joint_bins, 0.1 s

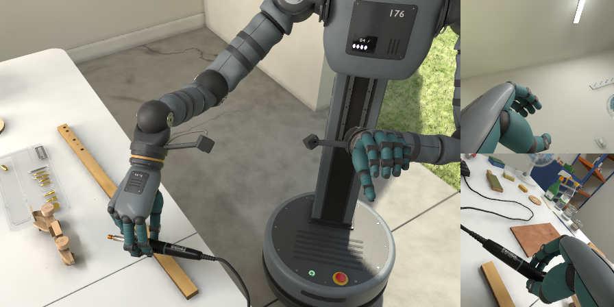R joints 40 36 -4 75 37 -68 3, 593 -360 95, 17 9 -98, 98 -13 16, 18, tips 15 31 124, 24 63 125, 7 64 125, -10 43 56, -22 42 51. L joints 29 13 -68 104 92 76 -95, 489 2 227, 99 14 -9, -9 -1 -100, 43, tips 15 -18 124, 21 -75 125, 4 -76 125, -12 -77 122, -27 -79 109. Torso joints 636. Camera 1064 -104 771, -73 -17 -67, -22 98 0

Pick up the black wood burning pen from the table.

133 125 123 136 126 116 134 8 128 128 128 128 128 128 128 128 128 128 128 128 128 128 128 128 128 128 128 128 128 128 114 128 128 128 128 128 128 128 128 128 128 128 128 128 128 128 128
